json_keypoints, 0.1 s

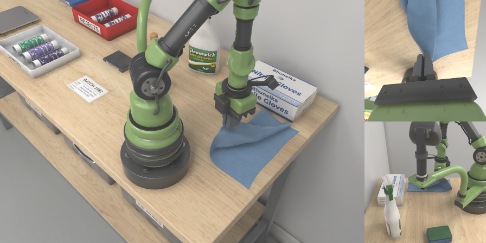R 194 49 995, -1 0 -100, 53 -85 0, 3. Camera 52 -552 1590, 2 71 -70, 100 -3 0
{"arm": {"points": [194.3, 48.4, 1115.2, 187.6, 58.4, 995.2, 199.6, 38.9, 995.1]}}

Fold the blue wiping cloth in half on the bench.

{"arm": {"points": [211.0, 0.8, 1117.2, 206.1, 13.2, 997.2, 214.7, -10.8, 997.1]}}
